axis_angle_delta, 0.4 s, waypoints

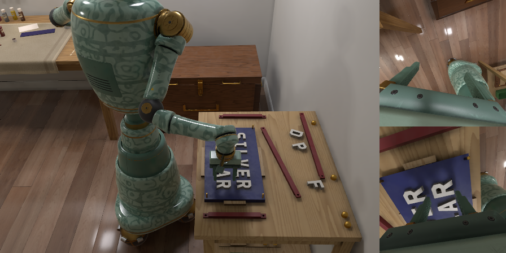R -150 -555 51, 1 0 -100, -48 87 0, 60. L 349 383 73, 0 0 -100, 0 -100 0, 110. Base. Camera -925 -943 1055, 62 43 -65, 53 -84 -5

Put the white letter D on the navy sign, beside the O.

right position: 9.9 -3.3 1.4; rotation: 0.00 0.01 -1.00 27.7; gripper: 5.0
base: 0.0 0.0 0.0
